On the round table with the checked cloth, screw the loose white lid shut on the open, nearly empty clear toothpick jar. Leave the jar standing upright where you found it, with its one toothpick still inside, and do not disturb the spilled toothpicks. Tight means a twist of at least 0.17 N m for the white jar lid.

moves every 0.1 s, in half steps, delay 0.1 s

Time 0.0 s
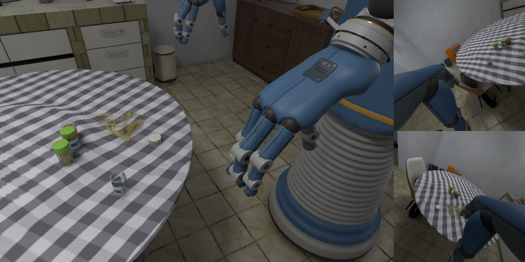C537 R511579504500600500410500457154t526483696i537667699m507668700r478668694e609432505 L543589342500600500590500544153t526517696i537333698m507332700r478331694e647445384

R504496500 L504496500
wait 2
Re496514502 L502496500e494518496
R502496500e502518504 Le498522498
Re508524504 Le502528500
Re512528504 Le506528502
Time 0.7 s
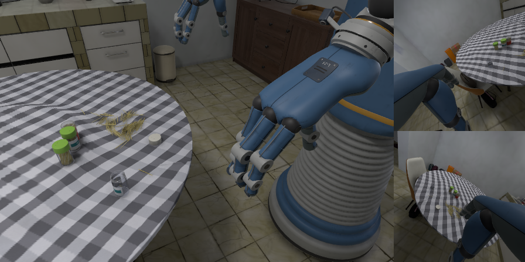C537 R512579504500600500410500456154t526483696i537667699m507668700r478668694e610432506 L543589342500600500590500544153t526517696i537333698m507332700r478331694e647446385

Re516532502 Le508532502
Re520536498 Le510536502
Re522542494 Le512538502
Re524548490 Le514540504
Re526552484 Le514544504
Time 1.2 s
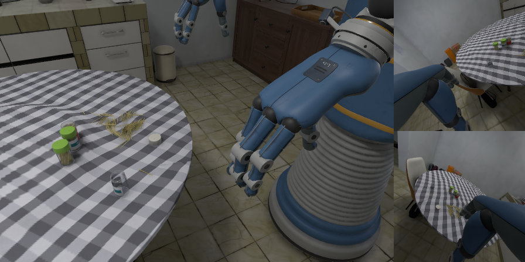C537 R512579504500600500410500456154t526483696i537667699m507668700r478668694e616437507 L543589342500600500590500544153t526517696i537333698m507332700r478331694e651450386

Re526556480 Le514546504
Re524558478 Le514546504
Re522560476 Le514546504
Re520560474 Le514548504
Re520562476 Le512548504
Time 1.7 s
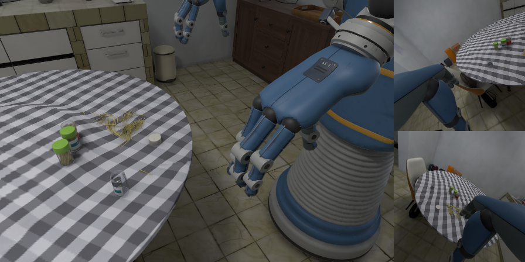C537 R512579504500600500410500456154t526483696i537667698m507668700r478668694e623447504 L543589342500600500590500544153t526517696i537333698m507332700r478331694e656457388

Re518562476 Le512550502
Re516560478 Le510548502
Re512556480 Le508544502
R502498500e508550484 Le504540500
Re504542486 Le502536500
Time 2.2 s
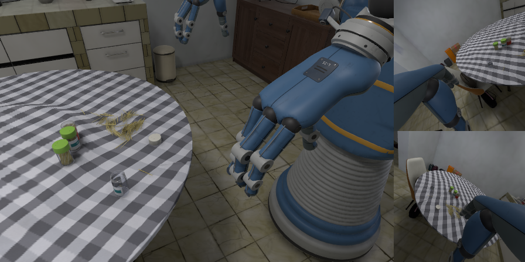C537 R512579504500600500410500456154t526483696i537667698m507668700r478668694e629458501 L543589342500600500590500544153t526517696i537333698m507332700r478331694e660465390

Re498536488 L502498500e498532498
Le496526496
hold
hold
hold
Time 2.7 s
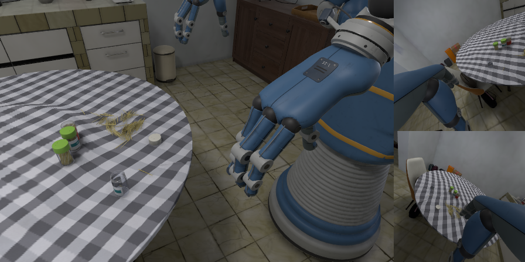C537 R512579504500600500410500456154t526483696i537667698m507668700r478668694e632463499 L543589342500600500590500544153t526517696i537333698m507332700r478331694e663469391

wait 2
Ri498500500m500485500r500495501
Ri494500500m500445488r499464498
Ri491500499m502414453r501410469
Ri492500499m503425429r503407429
Rm503461442r505443420
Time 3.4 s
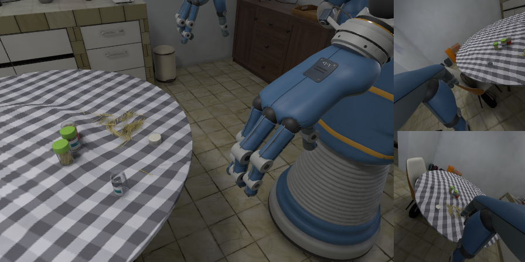C537 R512579504500600500410500457129t526483696i531666698m507609684r477622689e632464499 L543589342500600500590500544153t526517696i537333698m507332700r478331694e663469391

R502498500m502490473r503485446
Rm501497489r501499480
Rm500500493r500500494
R498504496498502500500t500505501i500493501
R488520484492510500500t500512502i500487501
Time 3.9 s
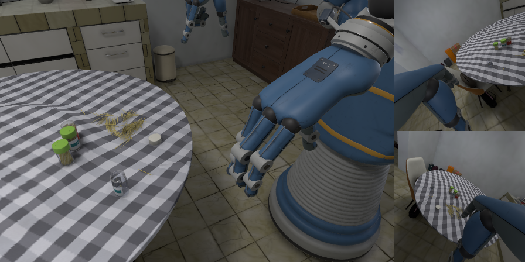C537 R512579504500600500410500457109t527482696i527664699m511570622r482564607e632464499 L543589342500600500590500544153t526517696i537333698m507332700r478331694e663469391

R476540468484518500500i500489500
R464562452476524502500t500514500i500495498
R458574444472530502500t500511500i500492499
R454580440470532502500t500511500i500487500
R454582438470534502500t500512500i500486500
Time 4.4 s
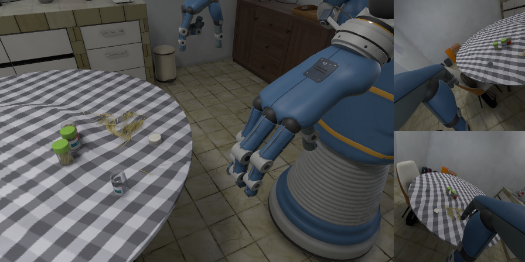C537 R506587497500599489406497467083t527501698i527648699m510570620r481564606e625465500 L543589342500600500590500544153t526517696i537333698m507332700r478331694e663469391

R454584436468536502500t500511500i500487500e416536500
R454586434468536504500t500510500i500487500e414542494
R452586434468536504500t500510500i500489500e416554474
R452586434468536504500t500510500i500495500e416564458
R454586434468536504500t500510500i500497500e418572448
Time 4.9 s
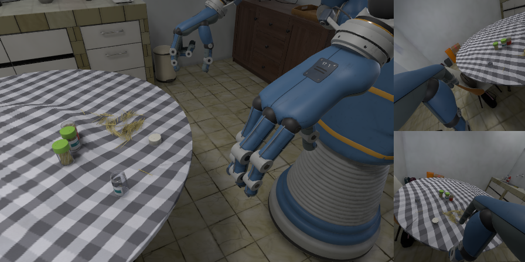C537 R496604483495595470401492491056t527517698i527626700m510570620r481564606e610471501 L543589342500600500590500544153t526517696i537333698m507332700r478331694e663469391

R454586434468536504500t500501500i500496500m500500499e418576452
R454586434468536502500t500499500i499500500e422582448
R452588434468538502500t500501500i500499500e424588446
R454590434468538502500t500510499i500492499m500500497r500500497e426592448
R454588432468536504500t500502500i499500500m500500501r500500501e432596448
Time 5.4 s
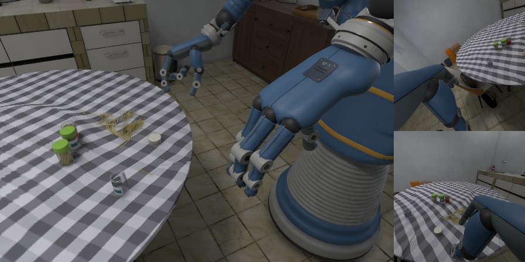C537 R486621469486587452402493517048t527523698i527623700m510570619r481564606e596484493 L543589342500600500590500544153t526517696i537333698m507332700r478331694e663469391

R458584436470536504500t500501500m500500501r500500501e436596454
R460578440472532502500e444596454
R466570446476530502500i500501500e450588462
R472558456480524502500e458576470
R482536470486516502500e470554482
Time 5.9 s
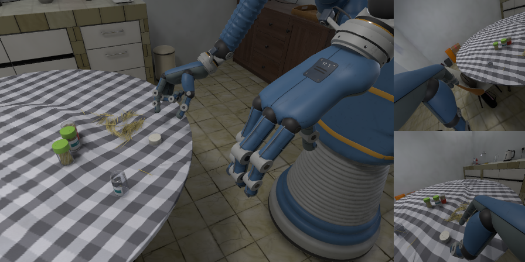C537 R476637455473576440408498539044t527527698i526623700m510570619r481564607e584500485 L543589342500600500590500544153t526517696i537333698m507332700r478331694e663469391

Re482534488
hold
hold
hold
R502498500 L502498502
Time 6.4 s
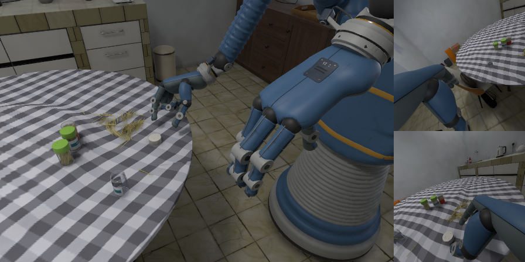C537 R473642451468572438411500546044t527527698i527623700m510570619r481564607e581505483 L543589342500600500590500544153t526517696i537333698m507332700r478331694e663469391

hold
hold
R502494502
hold
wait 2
R484506476500502500500e484524496
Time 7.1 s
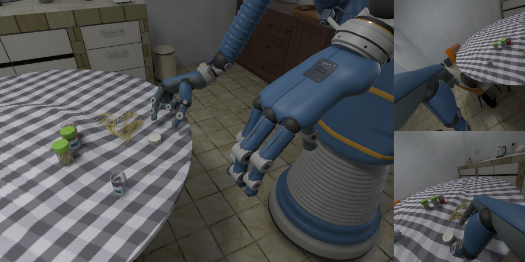C537 R473642451468572438411500546044t527527698i527623700m510570619r481564607e581505483 L543589342500600500590500544153t526517696i537333698m507332700r478331694e663469391

R466518450500504500500e480544484
R458528434e476560474
R460534436502504500500e474564476
R470532448e478560478
R480530462
